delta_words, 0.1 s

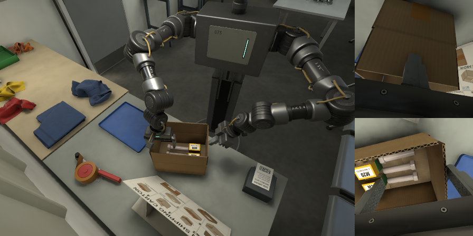R -107 753 449, 0 100 0, -99 0 10, 110. L 130 764 461, -57 82 6, -10 0 -99, 0. Base. Camera 941, -3 78 63, 100 4 0

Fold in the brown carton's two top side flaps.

R right 14 tipaway 0 L left 36 down 7 away 5 tipaway 0 B500500500
